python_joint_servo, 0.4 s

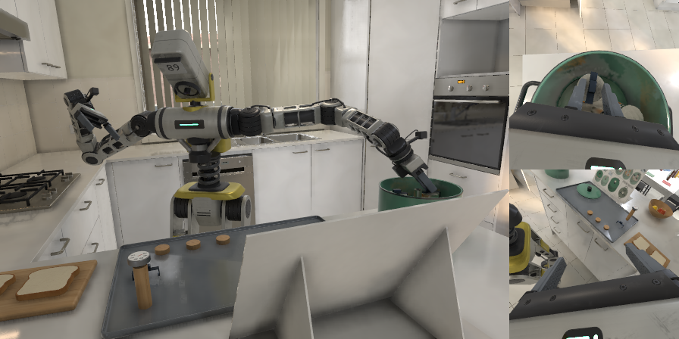R joints -8 62 59 135 -50 92 -47, 260 -256 309, 33 76 -56, 91 -11 40, 110. L joints 69 105 -83 76 -122 70 84, 204 804 126, -13 63 -77, 98 21 0, 30. Torso joints 462. Base. Camera 1267 540 430, -94 -24 -23, -24 97 -4
right.servo_j([-0.147, 1.081, 1.029, 2.352, -0.872, 1.602, -0.819])
right.gripper.move(0.110)
left.servo_j([1.212, 1.836, -1.449, 1.323, -2.132, 1.220, 1.461])
left.gripper.move(0.030)
torso.move(0.462)
base.move(0.000, 0.000, 0.000)

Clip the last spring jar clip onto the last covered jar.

right.servo_j([-0.148, 1.080, 1.029, 2.352, -0.872, 1.602, -0.819])
left.servo_j([1.243, 1.858, -1.380, 1.369, -2.147, 1.307, 1.421])
